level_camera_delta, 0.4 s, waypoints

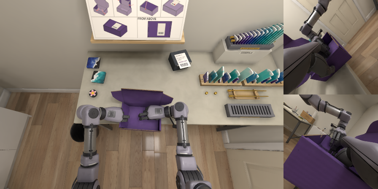R 20 788 151, -53 85 -2, -85 -53 -3, 37, tips 17 24 120, 23 76 126, 5 76 125, -11 40 66, -27 38 59. L -121 769 152, 21 96 21, -97 18 15, 23, tips 14 -37 122, 23 -76 125, 5 -74 125, -12 -43 56, -28 -40 51. Base. Head 0 69. Camera 1661, 0 93 36, 100 0 0

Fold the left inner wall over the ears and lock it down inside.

R502506496500499500520t500481502i500500500m500500500r500500500l500500500 L506504502518497511498t500499500i500503499r500500500l500501501 B500500500
